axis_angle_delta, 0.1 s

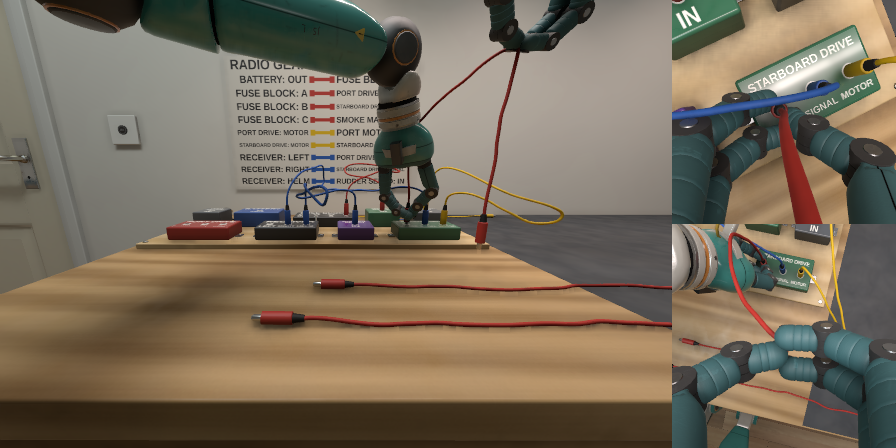R 484 -204 262, 40 13 -91, 27 -96 -2, 0, tips 0 -6 129, 12 3 130, -12 4 130. L 589 -131 60, 30 -25 -92, -48 -87 8, 0, tips 0 5 143, 12 -13 147, -12 1 143. Base. Head 0 13. Camera 190 0 125, 98 0 -22, 0 -100 0

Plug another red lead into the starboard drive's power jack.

right position: 0.1 0.0 0.0; thumb: 0.0 0.4 -0.3; index: 0.0 -0.2 -0.1; middle: 0.0 -0.3 -0.2
left position: -0.1 0.0 -0.8; rotation: 0.35 0.94 0.01 0.7; thumb: 0.0 -2.1 -1.3; index: 0.0 2.4 -1.1; middle: 0.0 1.0 -0.6
base: 0.0 0.0 0.0
